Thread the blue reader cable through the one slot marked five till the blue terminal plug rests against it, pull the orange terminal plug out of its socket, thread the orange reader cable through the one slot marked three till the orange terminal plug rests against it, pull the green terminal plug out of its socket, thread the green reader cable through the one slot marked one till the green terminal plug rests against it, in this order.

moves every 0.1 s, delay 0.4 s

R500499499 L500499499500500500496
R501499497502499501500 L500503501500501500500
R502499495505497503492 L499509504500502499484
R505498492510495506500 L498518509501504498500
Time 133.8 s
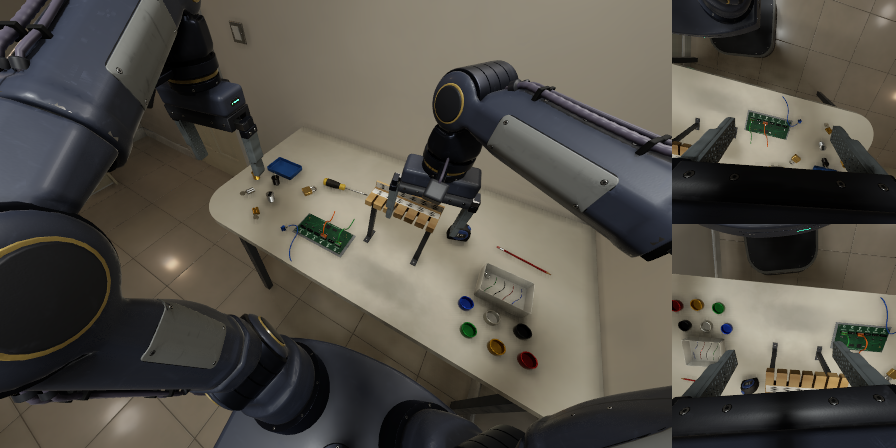C551 R537590329500600500407500537110e571533258 L451565342500600500407500537110e450529267

R507497490516493509494 L497527515501506497484
R508496488519492511500 L496533519501507496500
R509495488520492512492 L495538522501508495487
R510496489521492512500 L495540523501509495500
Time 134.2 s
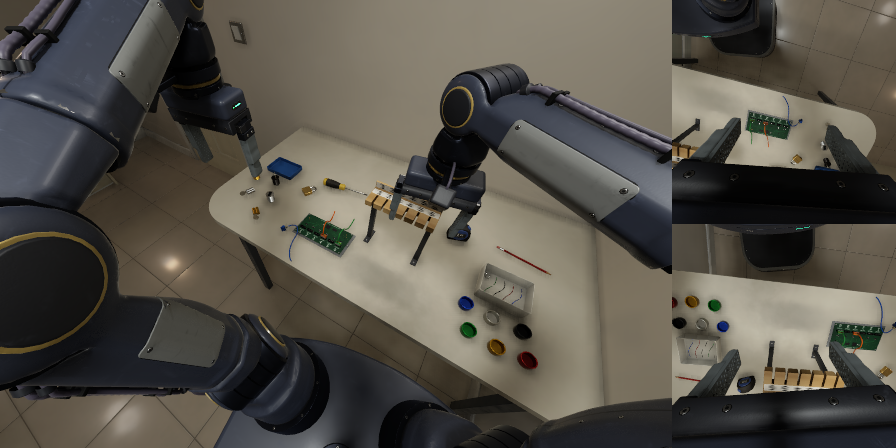C551 R539589327493599511405490531096e574532251 L450571345502600500409502541087e448529268

R510496489522493512492 L495541523502509495487
R510496491522496511500 L495541523503509495500
R511498493523498510489 L496542523504509494488
R512501498523500509500 L496543523505509494500
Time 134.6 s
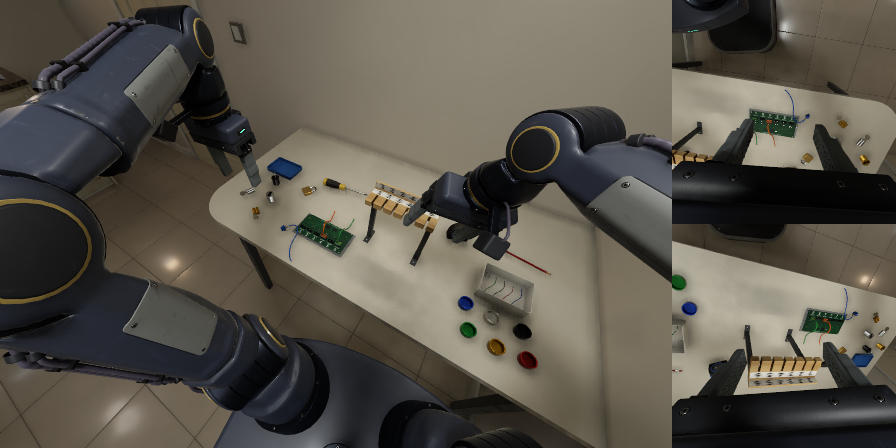C551 R542588323475590535406469515088e579533227 L448586354508600500414507551069e440531276

R513503503523503507487 L496543522505509494490
R513508509522507502500 L496541521505509495500
R513514515522511497490 L496540521505509495495e477515523
R510521520519514493500 L496541520506508494500e475518523
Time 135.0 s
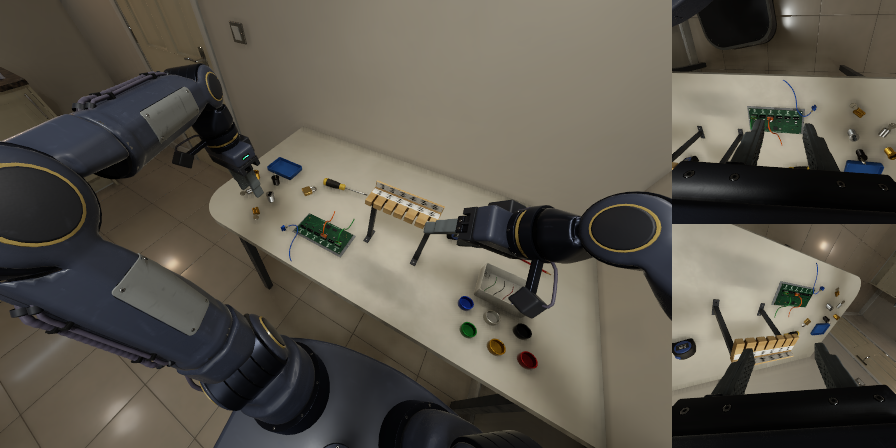C551 R547588320461568562412452498069e579539207 L446605365517598503423511563044e431534286

R506526523516516489500 L496541520507508494500
R501529524514515487500 L497541520507508495500
R497532522511513486500 L497541519507507495500
R494534519509512485500 L497539518508507495500
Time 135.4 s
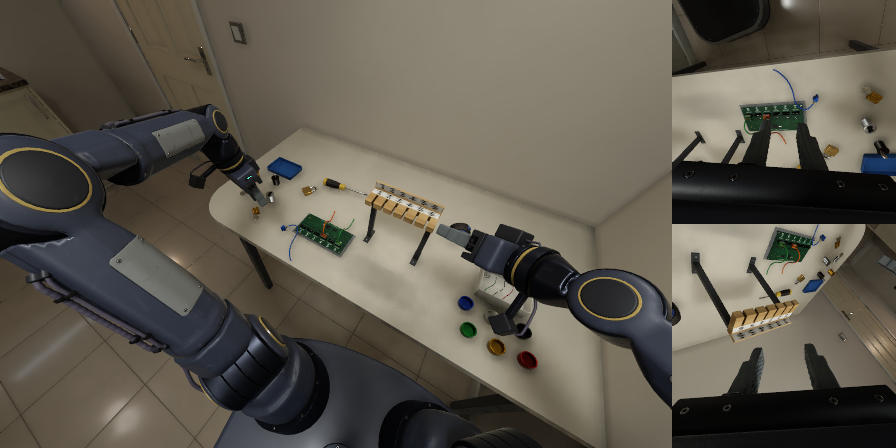C551 R552594327473546585411456496046e581541204 L445623374526596507433513573029e421540297

R492536516508510485497 L498538517508507495500
R488534513508508486500e486507605 L498536517508506496500
R485534510508506486500e468516602 L498536516508506496500
R484534508507504486500e455525592 L498538514508506496500
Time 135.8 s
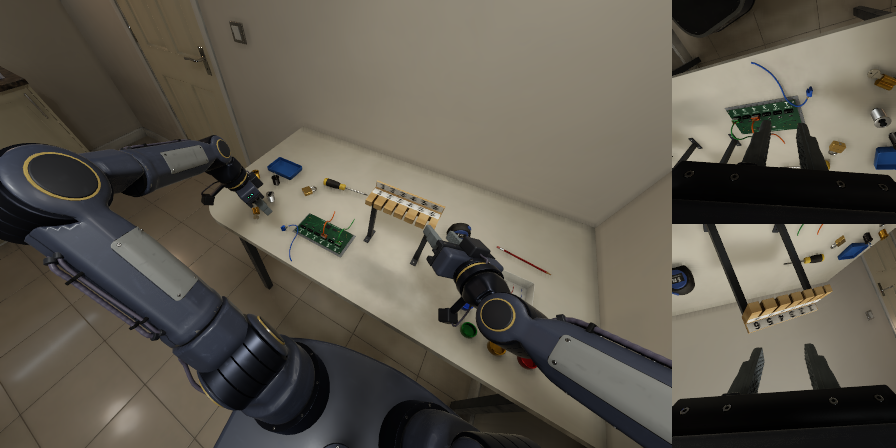C551 R552608336500533594404475509046e580533233 L443641383535593513443510582029e412551306

R487526505506503490500e460524566 L501537511507504497500
R491518502504502493500 L504534509505503499500
R496508500 L504525505503501500500
L503516502
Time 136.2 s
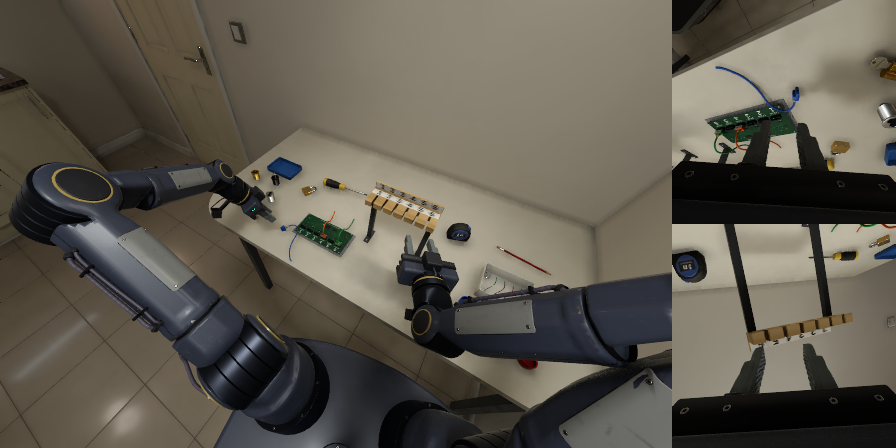C551 R546623341514522597401495516043e568539275 L443658390543588520452504588029e403564314

L502506499
L501501499500500500500
hold
L501499499
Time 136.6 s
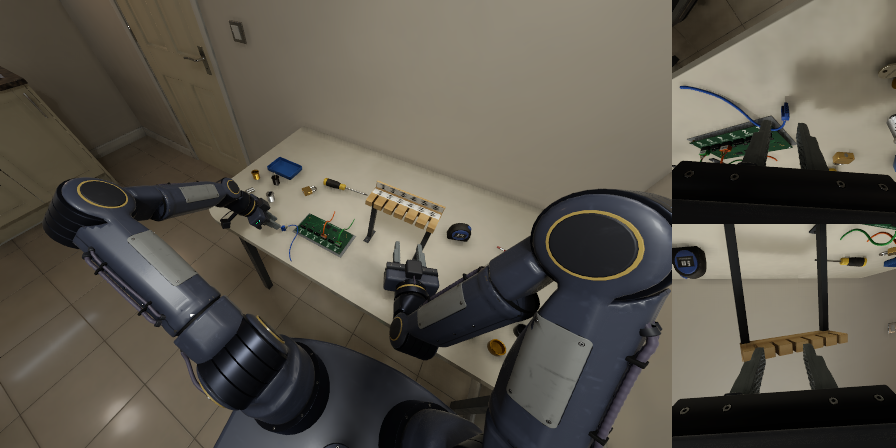C551 R543628342517518597402500517043e561545286 L444670393544587523454500589029e400573319

hold
hold
R501499498 L500498498
R502499498
L501498498
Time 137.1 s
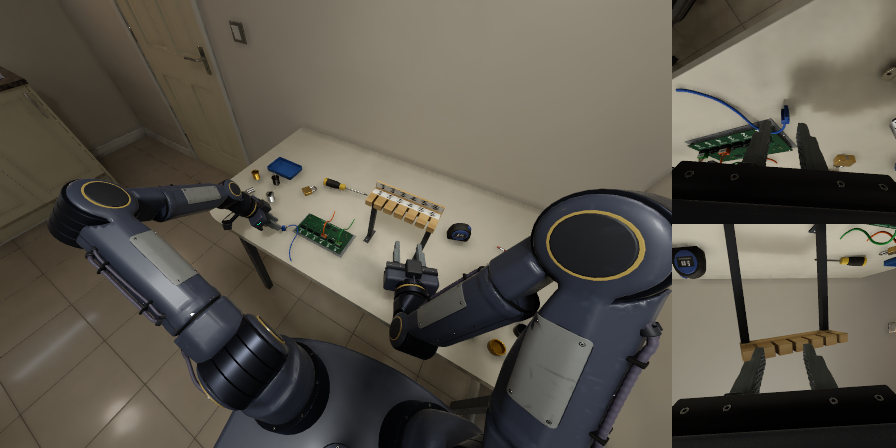C551 R543628342517518597402500517043e561545286 L444671393544587523454500589029e400573319

hold
hold
hold
L502502500
L503506502500499500500
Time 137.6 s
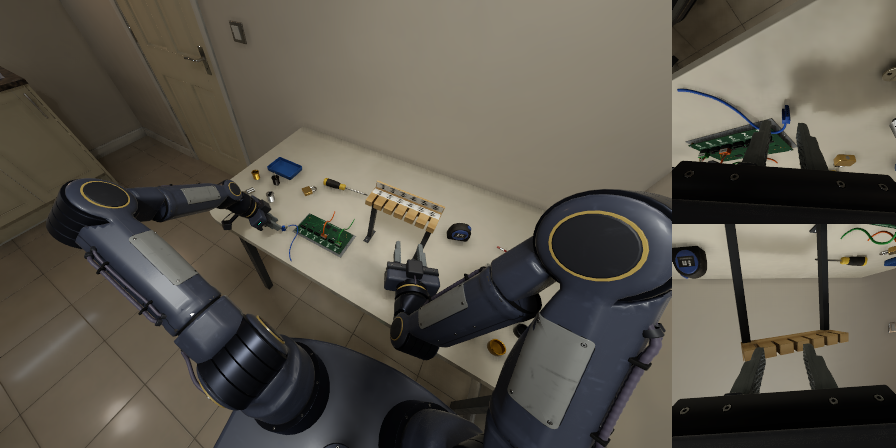C551 R543628342517518597402500517043e561545286 L444671393544587523454500589029e400573319

L506511503
L508514504
L508513504
L507512503
L505508501
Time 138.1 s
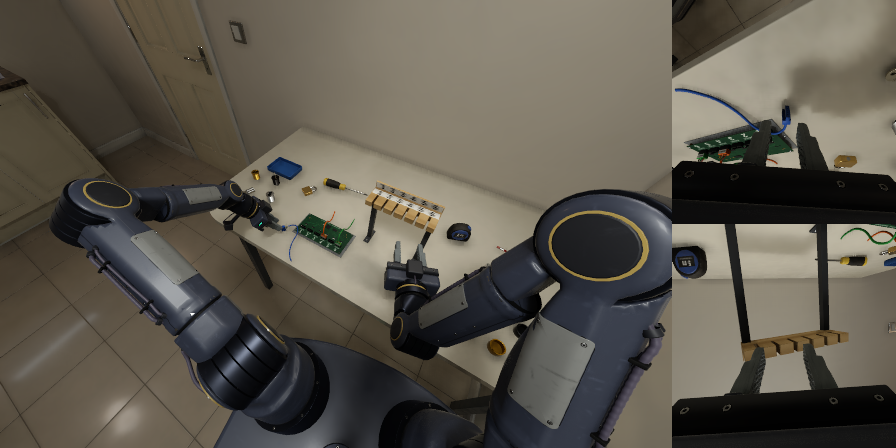C551 R543628342517518597402500517043e561545286 L445673393544587523453500589029e400575321

L503504500
hold
L501500499
L500499499500499500471
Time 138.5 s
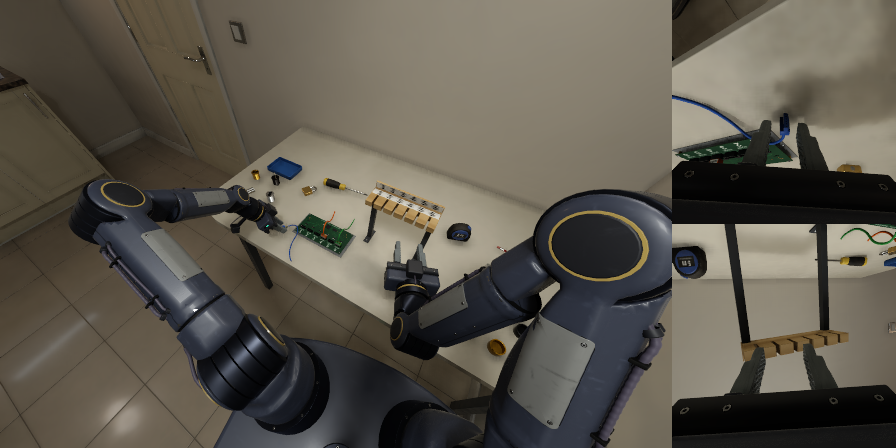C551 R543628342517518597402500517043e561545286 L448679395544587523454500589029e401579325

hold
L501499499
hold
hold
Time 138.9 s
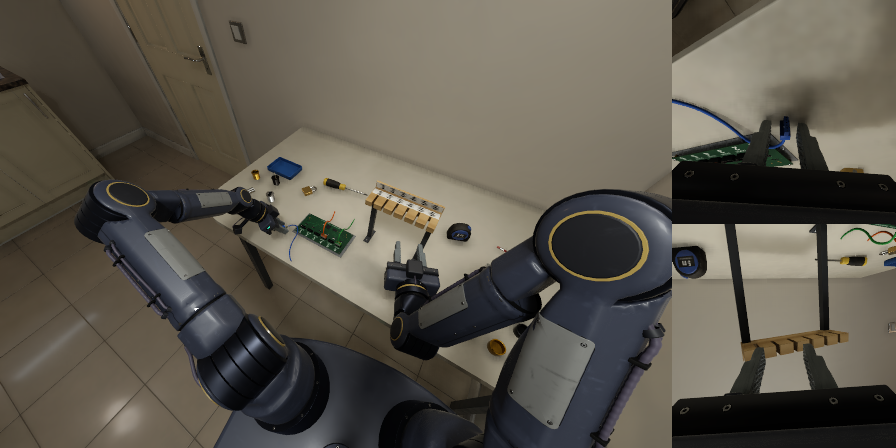C551 R543628342517518597402500517043e561545286 L449680396544587523453500588029e401579325

hold
hold
hold
L500494499
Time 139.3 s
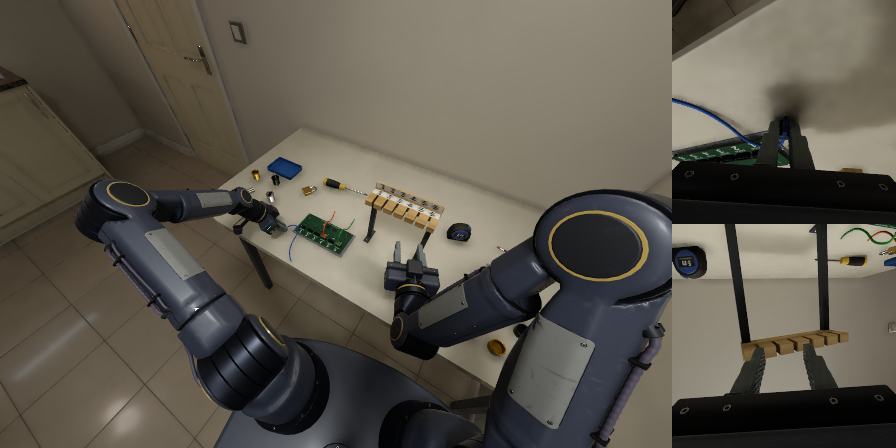C551 R543628342517518597402500517043e561545286 L449680396544587523453500588010e401579325

L500488498
L501478498
L502470498
L505463495498498501500
L508460492496496502500
L513460488494495503500
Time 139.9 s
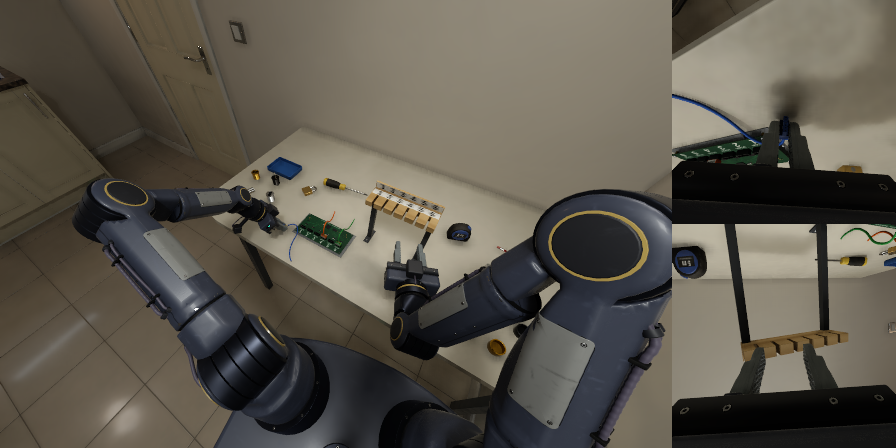C551 R543628342517518597402500517043e561545286 L449675395544587524453500588010e402575323

L516460484492493503500
L520461481491492504500
L522462479490491505500
L523464478490491506500
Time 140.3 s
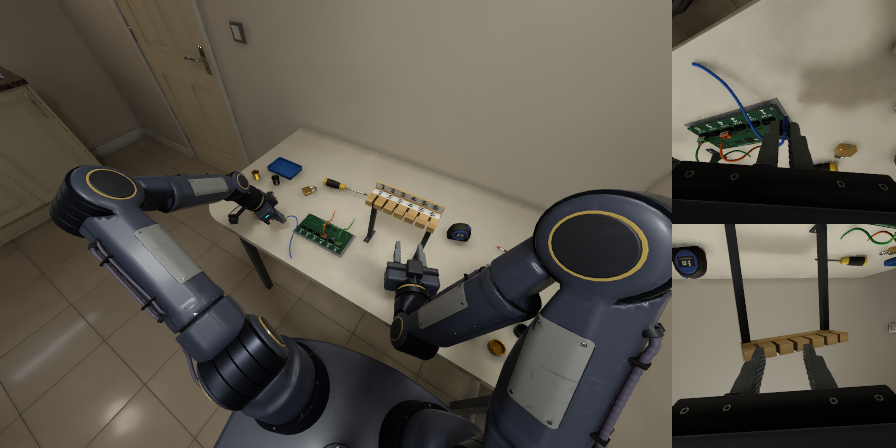C551 R543628342517518597402500517043e561545286 L452659392540589521448503585010e408562318

L525467477489491507500e520482490
L527469476489491507500
L530471475490492508500
L533475474490492508500
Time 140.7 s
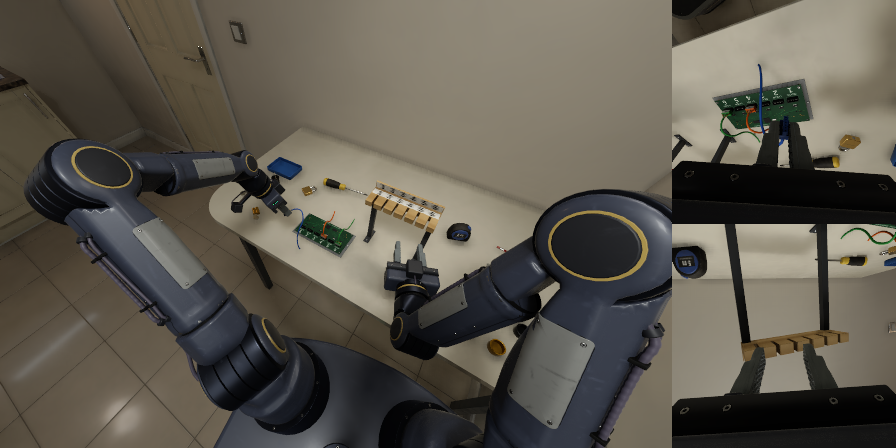C551 R543628342517518597402500517043e561545286 L460644385533593514438510578010e420548312

L535479473490492508500
L536482474492493508500
L538485475493494508500
L540488476493494508500
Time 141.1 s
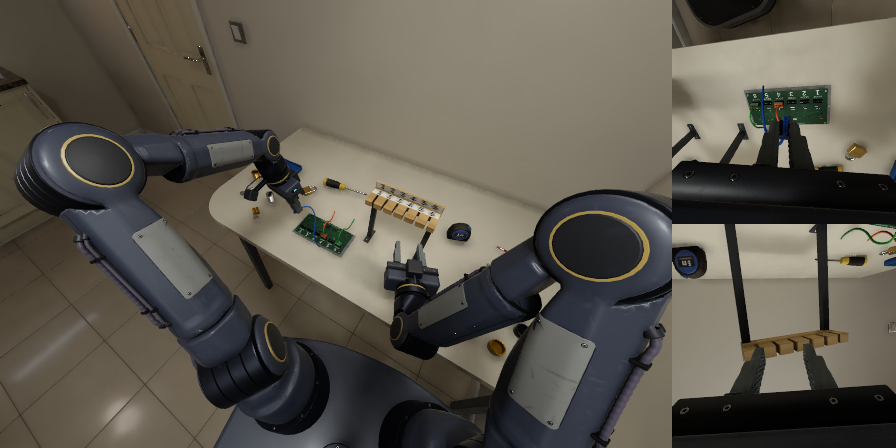C551 R543628342517518597402500517043e561545286 L472631375521598503427513567010e427543310

L541490477494494507500
L541490479495495507500
L543490480496495506500e524507522
L544491482497495505500
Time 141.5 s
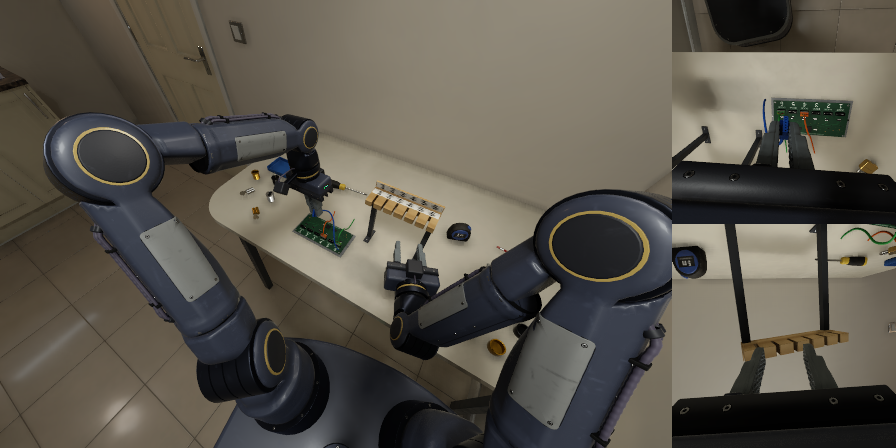C551 R543628342517518597402500517043e561545286 L490624363507599491418511556010e434543314

L544491483497496505500
L544491483498497504500
L545491484498496504500
L540492486499496503500
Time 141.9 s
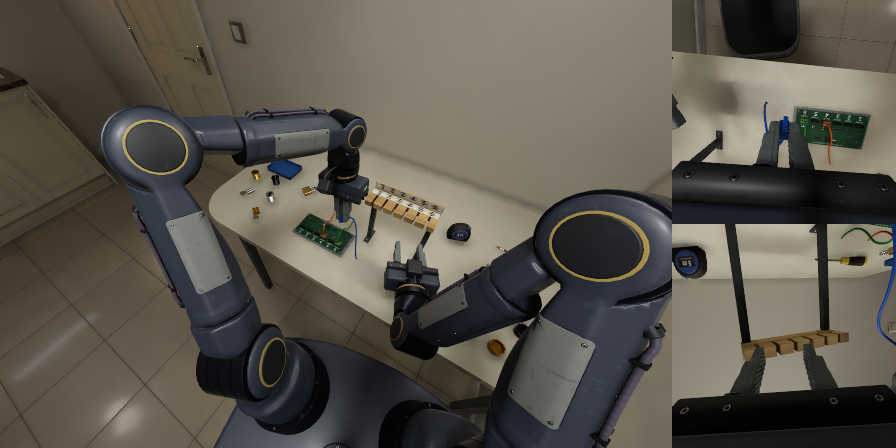C551 R543628342517518597402500517043e561545286 L506620356499599486414506550010e445545323

L534493489499497502500
L524495492499498502500
L515497495
L507498497
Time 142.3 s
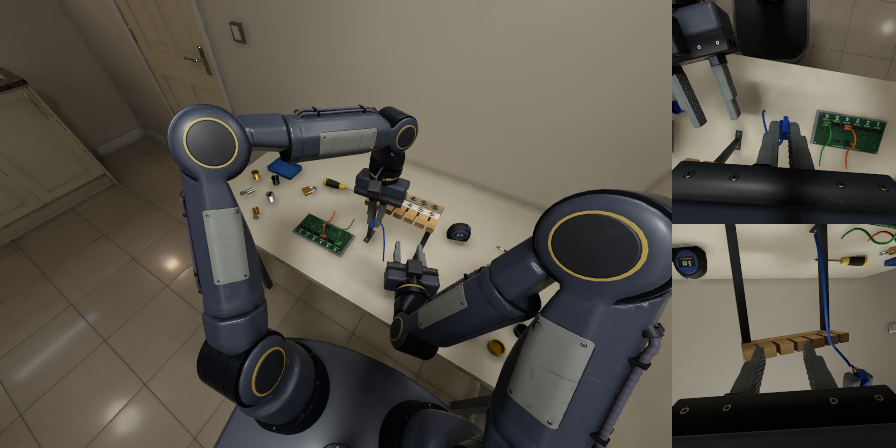C551 R543628342517518597402500517043e560545286 L526616349493598482410502544010e460548328

L502499498
hold
hold
hold
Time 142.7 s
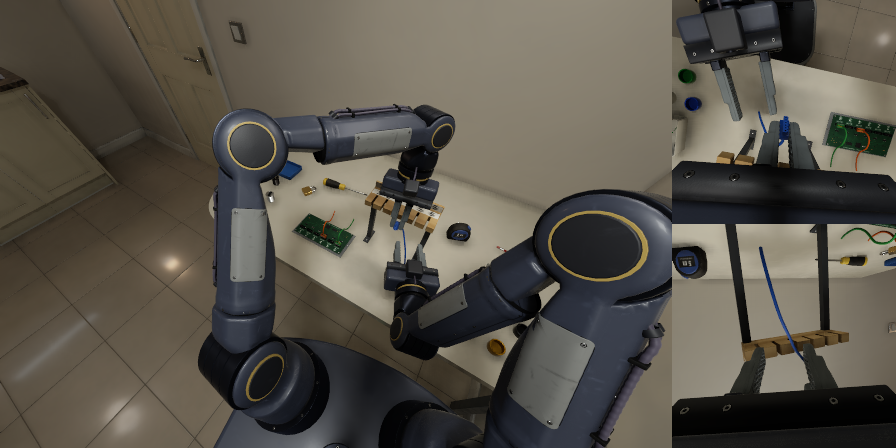C551 R543628342517518597402500517043e560545286 L535615347491598481409500542010e467550330

hold
L499499500
hold
hold
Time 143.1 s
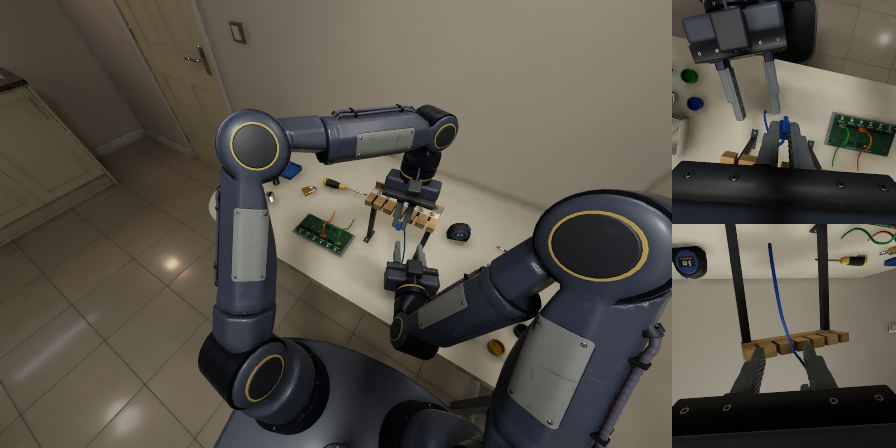C551 R543628342517518597402500517043e560545286 L535615347491598481409500542010e467550330

hold
hold
R500501504501500500497
R500502511501500500490
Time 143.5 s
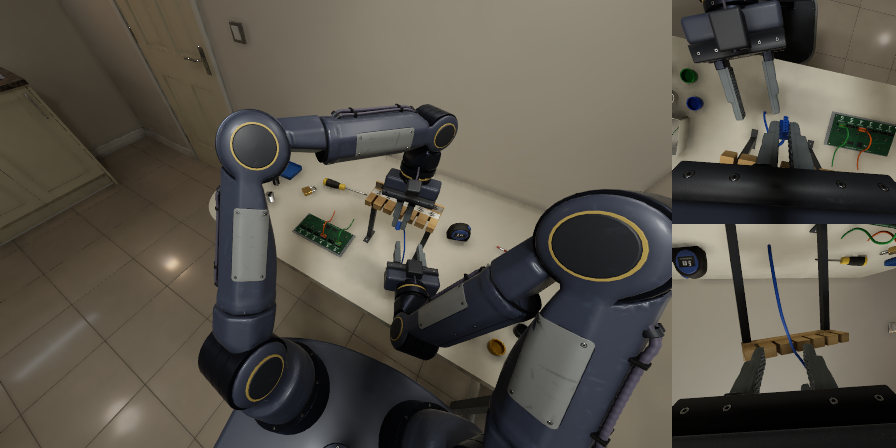C551 R543628342517518597402500517043e560545286 L535615347491598481409500542010e467550330

R500503519 L499500499
R500503523500500500487
R500503520
R500502513
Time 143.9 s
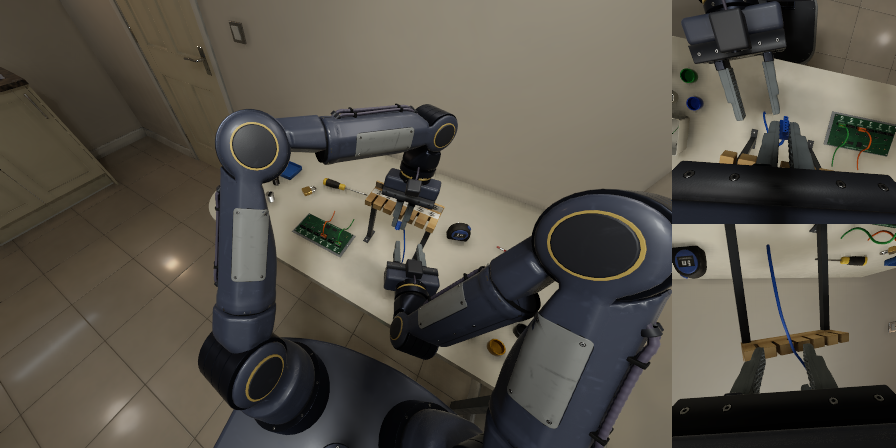C551 R543629344517517597402500517043e560546288 L535615347491598481409500542010e467550330

R500500506
R500499501
hold
R500500499500500500470
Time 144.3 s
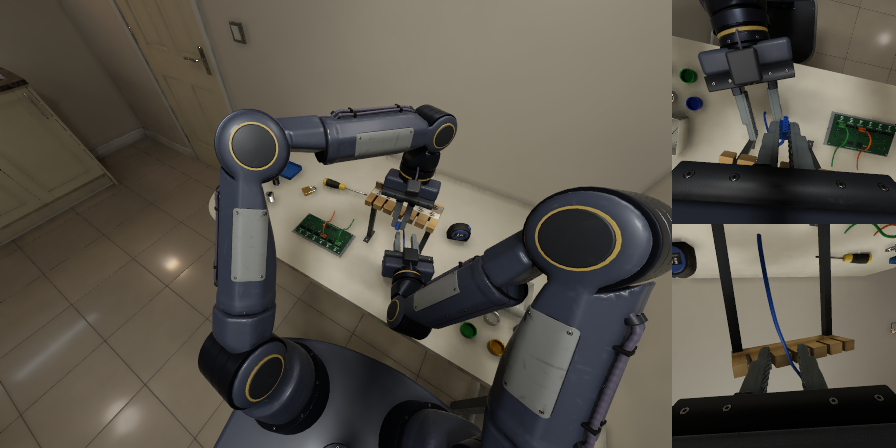C551 R543630353517517597402500518030e561548290 L535615347491598481409500542010e467550329

hold
hold
R499499499
hold
hold
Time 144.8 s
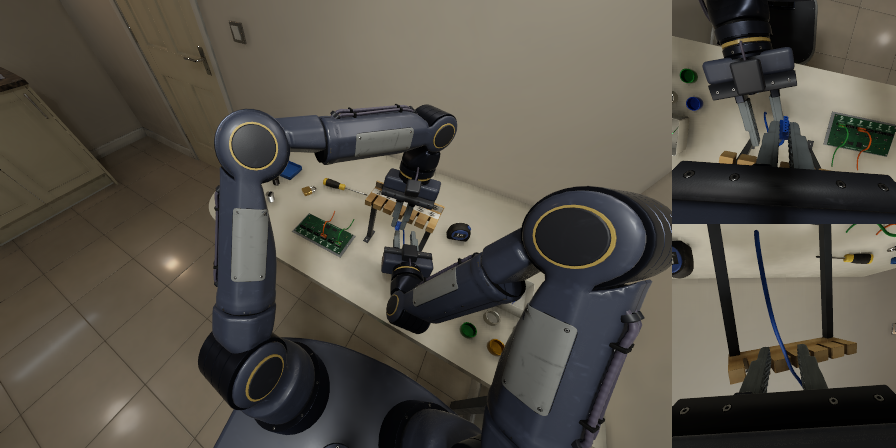C551 R543630354517517597402500517030e561548290 L535615347491598481409500542010e467550329

R500499499
L500499499
hold
hold
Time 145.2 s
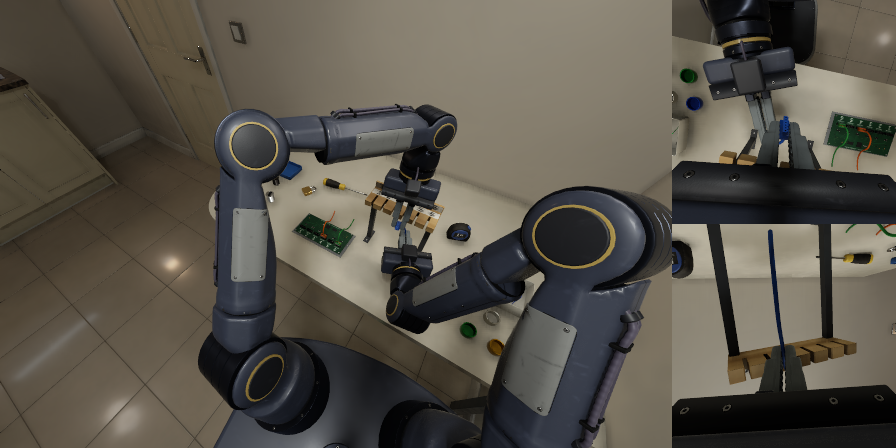C551 R543630354517517597402500517003e561548290 L535615347491598481409500542010e467550330

hold
hold
R499499499
hold
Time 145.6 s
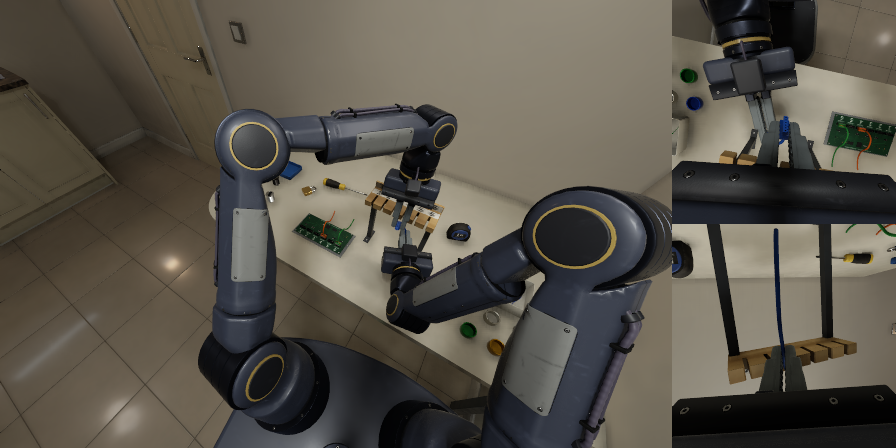C551 R543630354517517597402500517003e561548290 L535615347491598481409500542010e467550330

R499499499
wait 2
R503500502 L504499498
R506500505 L509498497
R510501508 L514497497
R513501510 L517498498
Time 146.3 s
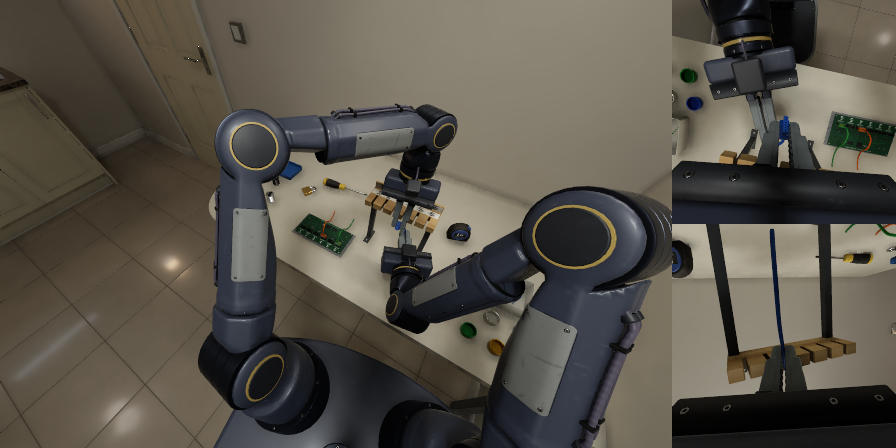C551 R543630354517517597402500517003e561548290 L535615347491598481409500542010e467550329

R512501512 L515500502e514509506
R510502513 L510501506e511509507
R509503513 L507502508
R509503513 L507502509
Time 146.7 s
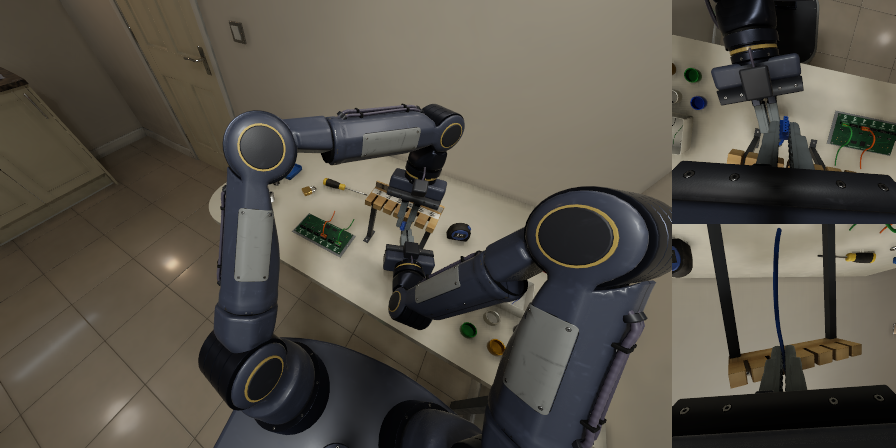C551 R547631358517517597402500517003e564548290 L541614346491598481409500542010e472551330

R508504511 L507502510
R505506508 L507502510
R502507504 L506502510
R501508501 L507503511
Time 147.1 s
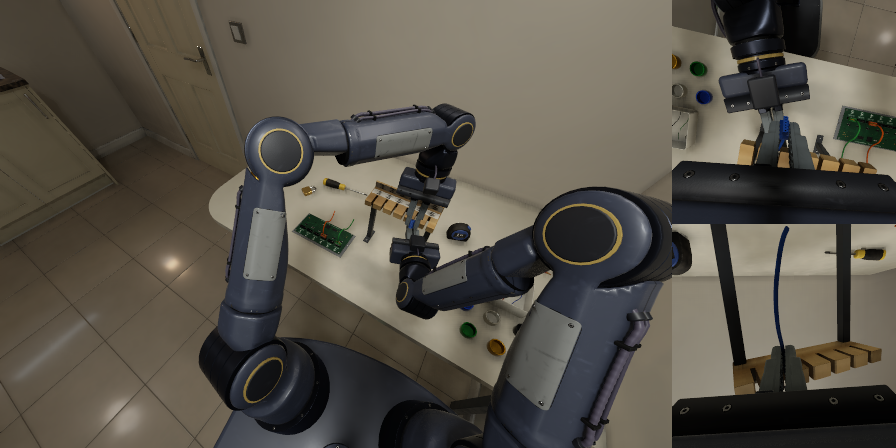C551 R550631362517516597402500517003e566549291 L544616349491598481409500542010e477555333

R500508500 L508503512
R500508499 L508504512
R500506499 L506504509
R500504499 L504502506501500500500
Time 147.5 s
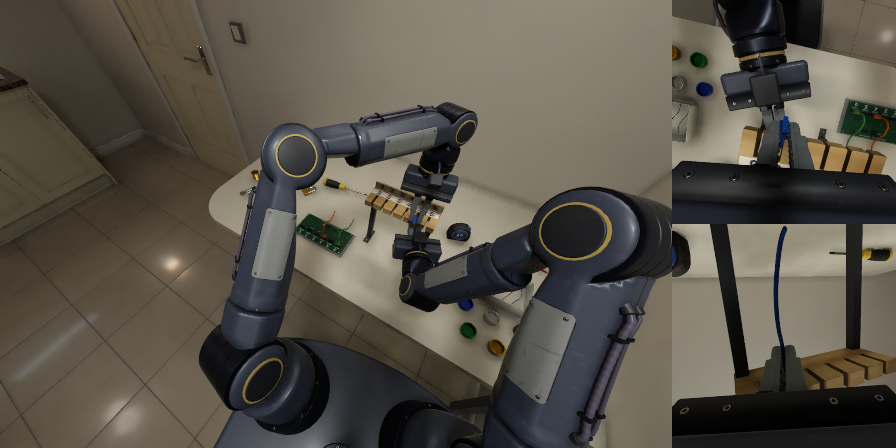C551 R552634366517517597402500517003e567552293 L547617354491598481409500542010e481558334

L502500503
hold
hold
L499499499
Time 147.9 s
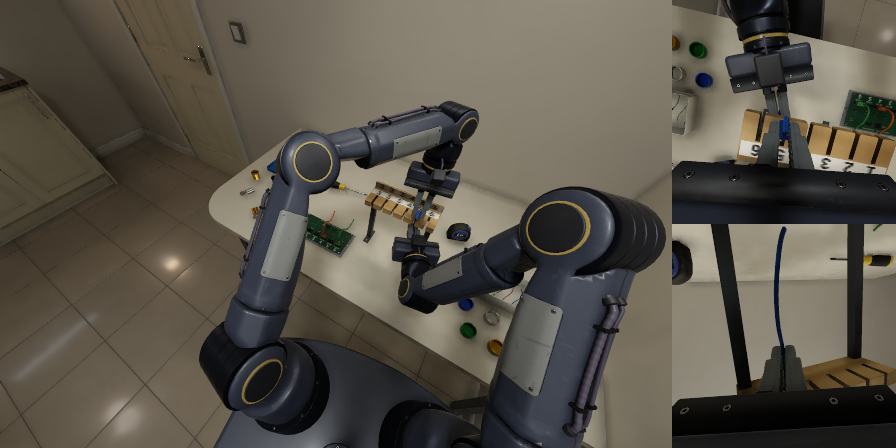C551 R552637366517517597402500518003e566554296 L551619359491598481409500542010e486562336

L499499499500500500514
hold
hold
hold
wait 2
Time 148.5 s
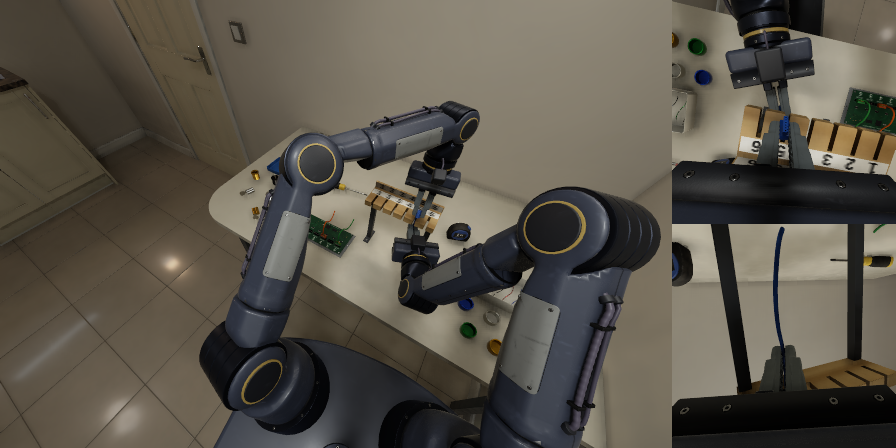C551 R552637366517517597402500517003e566554296 L551619360491598481409500542010e486562336

R501500499 L500497499
R504502497 L500492500
R506503496 L500486500
R506503496 L500480500
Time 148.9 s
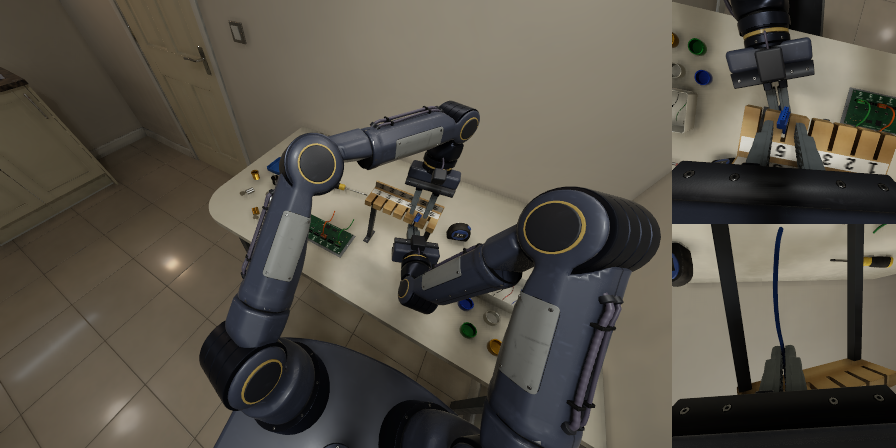C551 R552638366517517597402500517003e566554296 L551619360491598481409500542024e486562336

R505502496 L500479501
L500482501
L500488500
hold
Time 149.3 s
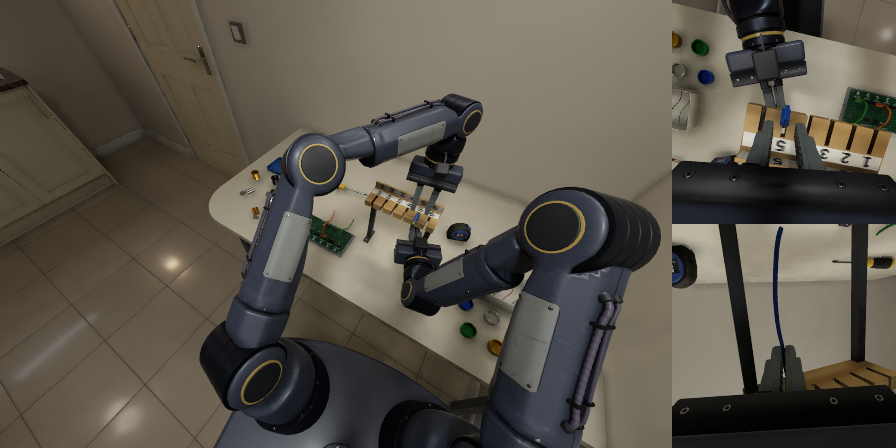C551 R555639365517517597402500517003e568555296 L551613360491598481409500542024e487561334

hold
hold
R500500499
R500502499
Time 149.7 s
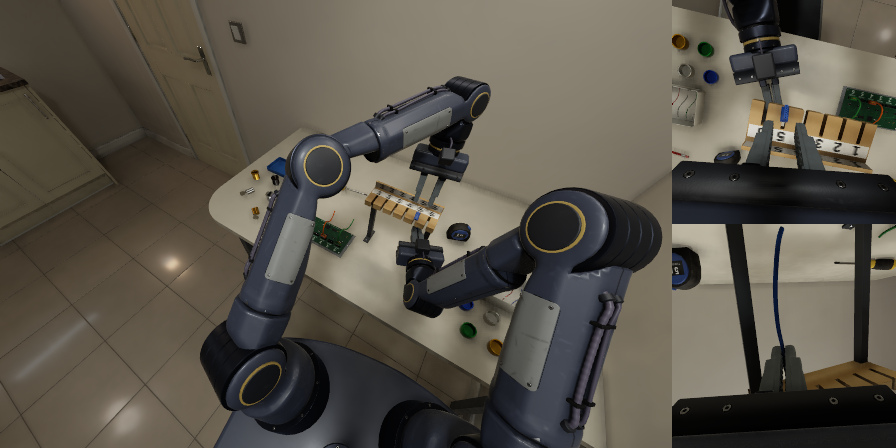C551 R555639364517517597402500517003e568555296 L551608361491598481409500542024e489561333

R500505499
R500506499
R499505499
R499505499
